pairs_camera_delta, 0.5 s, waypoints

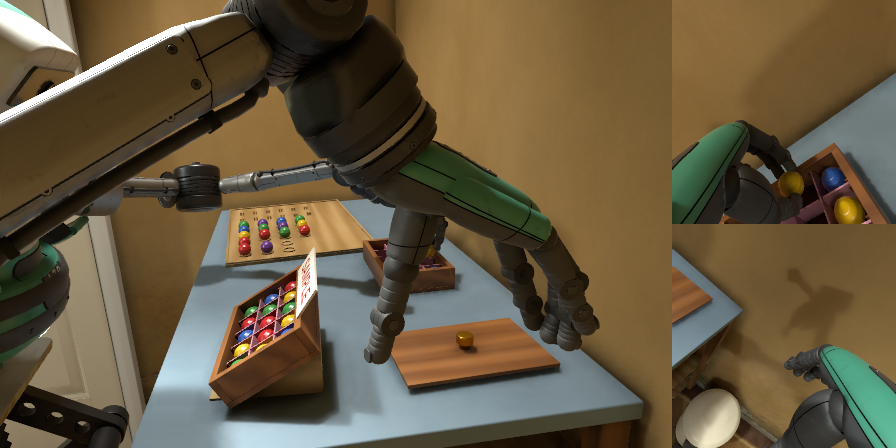R 85 72 317, 5 96 28, 97 -11 21, 96, tips 15 -12 123, 21 106 124, 4 106 125, -13 107 122, -28 104 102. L 179 41 936, 28 91 29, -95 31 -6, 21, tips 15 -27 125, 24 -63 126, 6 -64 126, -10 -42 58, -21 -41 53. Base. Camera 377, -5 -96 -28

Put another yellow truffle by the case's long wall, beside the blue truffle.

R: position x=+0 y=+0 z=+0 index index_x=+0 index_y=+0 index_z=+0 ring ring_x=+0 ring_y=+0 ring_z=+0 | L: position x=+3 y=+13 z=+4 rotation rx=+0.0 ry=+0.0 rz=+0.0 grip=-15 thumb thumb_x=+1 thumb_y=-9 thumb_z=-2 index index_x=-1 index_y=+5 index_z=-1 middle middle_x=+0 middle_y=+4 middle_z=-2 ring ring_x=+0 ring_y=+0 ring_z=+0 little little_x=+1 little_y=+1 little_z=+1 | base forward=+0 left=+0 turn_left=+0.0
